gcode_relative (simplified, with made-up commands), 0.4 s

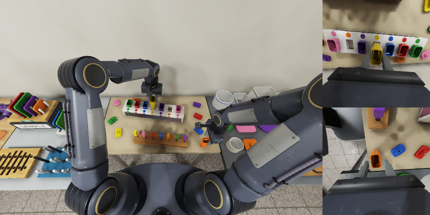R 299 -256 103, 0 0 -100, 100 2 0, 44. L 535 42 154, 0 0 -100, 16 99 0, 31. Base. Camera 46 -2 748, 58 -1 -81, -1 -100 0

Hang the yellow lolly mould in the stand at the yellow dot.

T1 G91 G1 X-0.8 Y0.4 Z-17.2
T2 G91 G1 X0.6 Y0.0 Z-43.5 A0.0 B0.0 C0.0 S22.4
